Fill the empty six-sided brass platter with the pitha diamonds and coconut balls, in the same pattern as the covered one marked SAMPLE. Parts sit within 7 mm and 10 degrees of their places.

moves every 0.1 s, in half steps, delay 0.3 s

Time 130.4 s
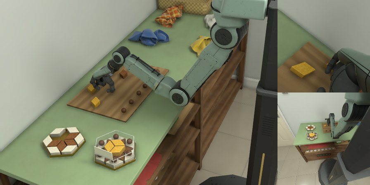C536 R431790665500600500412500548025t522525629i522587631m508552590r487548580e527764610

R544498594
R544498594
R543498593
R539500586
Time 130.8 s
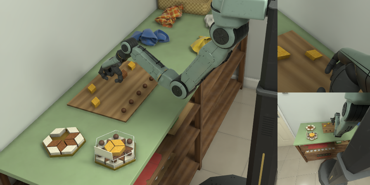C536 R440790686500600500412500548025t522525629i522587631m508552590r487548580e529761620

R533500573
R524498553
R516498534
R510500518
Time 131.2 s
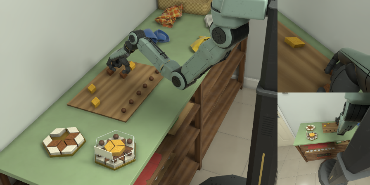C536 R449790704500600500412500548025t522525629i522587631m508552590r487548580e530756631

R503500505
hold
hold
hold
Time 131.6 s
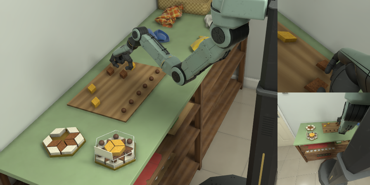C536 R453790713500600500412500548025t522525629i522587631m508552590r487548580e531754636

hold
R501500497
R500500496
R498500496
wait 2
R499514503
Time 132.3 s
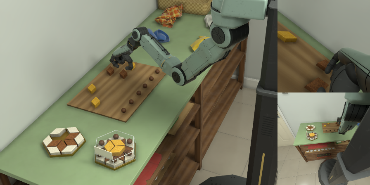C536 R453790713500600500413500549025t522525629i522587631m508552590r487548580e531754635

R500530504
R499536503
R500532500
R500522500
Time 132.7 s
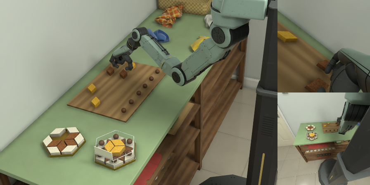C536 R452791713500600500413500548025t522525629i522587631m508552590r487548580e531754635

R500512500
hold
R501502502
hold
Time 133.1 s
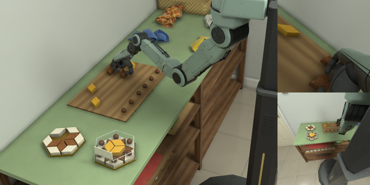C536 R452798713500600500413500548025t522525629i522587631m508552590r487548580e532755635

hold
hold
hold
Rt500504500i501496500
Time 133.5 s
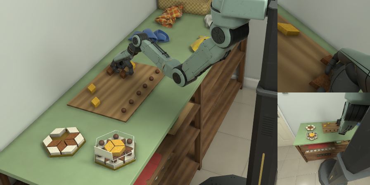C536 R452798713500600500413500549025t522525629i522587631m508552590r487548580e532755635

Rt500506500i501495500
Ri501495500
Rt500498499i500499499
Rt500500499i500498499m500500499r500500499
Rt500502498i500497498m500499496r500500496
Ri500497499
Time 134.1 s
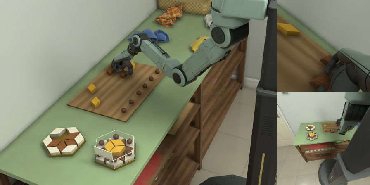C536 R452798713500600500413500549019t522529629i523583631m508552590r487548580e532755635

Rt500503499i500496499m500500496r500500496
R500496500m500500496r500500497
R500488500m500500496r500500497
R500478500i501496499m500500496r500501497
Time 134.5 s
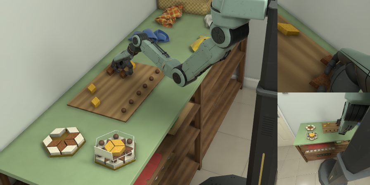C536 R452798713500600500413500549018t522529628i523582630m508552586r487549576e532755635

R500466500t500502499m500500497r500501497
R493460488
R482462467m500501498r500501498
R468472440
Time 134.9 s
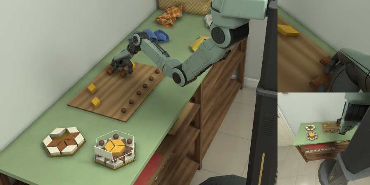C536 R452796713500600501413500549017t522530628i523581630m508552581r487549572e532754635

R456480419t500503499i500496499m500501499
R451488408
R448494408
R448498408
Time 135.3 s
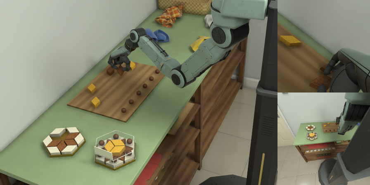C536 R450789708500600501413499549017t522531628i523581630m508552579r487550570e530755632

R450500407
R450500407
R450500407
R447500406498498501500
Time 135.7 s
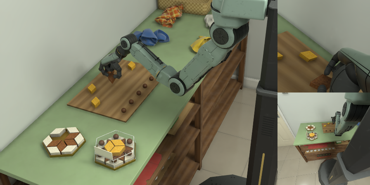C536 R437786686500600501413500549016t523531628i523580630m508553578r487550569e527759621

R447500406
R450500407
R450500407
R450500407
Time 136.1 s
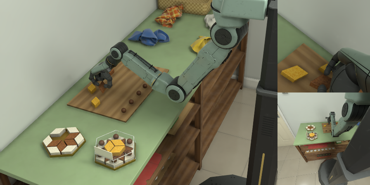C536 R426786664500600500412500548016t523531628i523580630m508553578r487550569e523761612

R450500407
R448498408i501496499
R448498408
R450500407
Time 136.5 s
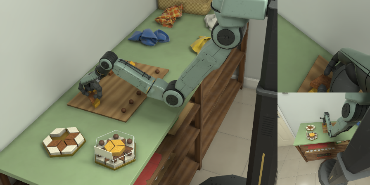C536 R416786646500600500412500548016t523531628i523580630m508553578r487550569e518760604

R450500407
R450500407
R450502407
R452506412
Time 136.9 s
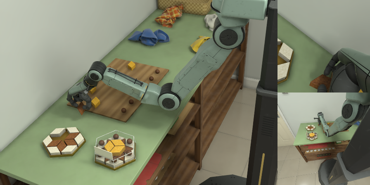C536 R404787625500600500412500548015t523532629i523580630m508553578r487550569e511758596

R458510423
R468514440
R477512458
R488508477
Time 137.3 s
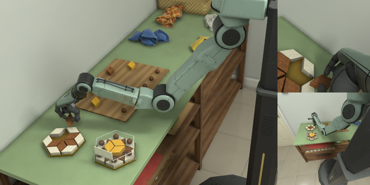C536 R392787602500600500412500548015t523532628i524579630m508553578r487550569e503752587

R496504493
hold
Rt500503499i500495498
hold
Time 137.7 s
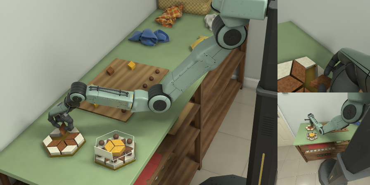C536 R386790592500600500412500548015t523532628i524579630m508553578r487550569e500749582

R500500500500502500500
hold
R499504498500506500500
R496508497500512500500
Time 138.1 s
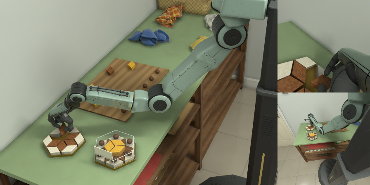C536 R386790592500600500412500548015t523532629i523579630m508553578r487550569e500749583

R496512497500510500500
R499516498
R501522502
R500528504
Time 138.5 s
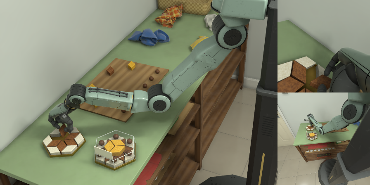C536 R386791592500600500415500553015t523532629i523579630m508553578r487550569e499748582

R501522506
R501512506
R502506504
hold
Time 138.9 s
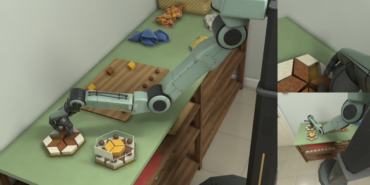C536 R386795592500600500416500554015t523532629i523579630m508553578r487550569e499748582

hold
Rt500502499i501497499
Rt500501500i500499500
R499500498t500499500i500501500
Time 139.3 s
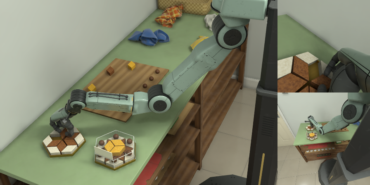C536 R386798593500600500416500554015t523532629i523579630m508553578r487550569e500749582

hold
Rt500498500i500501500
R501500502t500496500i499504500m500499504r500499504
R500500500t500494500i499508500m500500507r500499506
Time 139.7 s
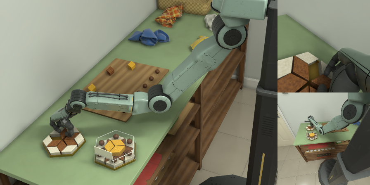C536 R386798593500600500416500554015t523532629i523579630m508553578r487550569e500749582

R500500500m500500507r500499507
Rm500500506r500499506
Rm500500504
Rm500500503
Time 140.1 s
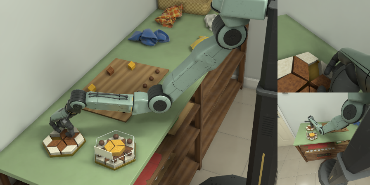C536 R386798593500600500416500554021t523527629i523584630m508552582r487549573e500749582

R501496502r500500501
R500490500
R500484500
R502478504
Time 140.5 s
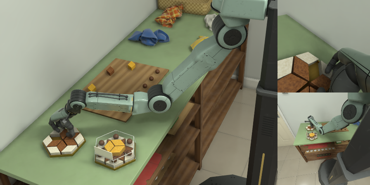C536 R386798593500600500416500554026t523525629i522587630m508552589r487548579e500749582

R510474527
R520476553
R528482578500498500500
R533488591
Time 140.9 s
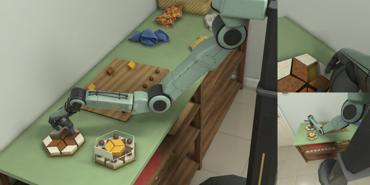C536 R386796593500600500416500554026t523525629i522587630m508552589r487548579e499749582

R534494597499498498500
R535498599
R536500601
R537500603500498500500
